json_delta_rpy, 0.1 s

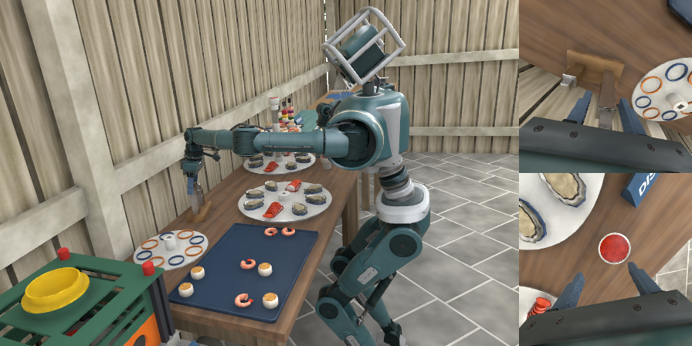R 276 -377 869, 1 2 -100, -70 -71 -2, 78. L 656 200 911, 20 6 -98, -28 96 0, 49. Base. Camera -142 1332 1446, 39 -85 -35, -92 -38 -10

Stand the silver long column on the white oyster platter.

{"left": {"grip": 0.10}}
